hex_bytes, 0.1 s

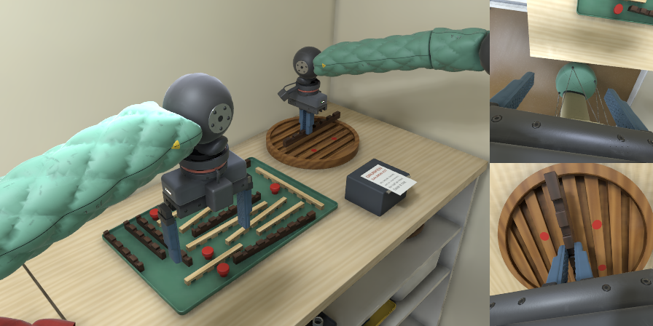R 158 699 1269, 0 100 -1, -68 0 73, 11. L -68 471 538, 0 100 0, 81 0 59, 110. Camera 769, -2 54 84, 100 4 0

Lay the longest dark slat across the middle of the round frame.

8067FF80B800800800FEF800800800800800800000
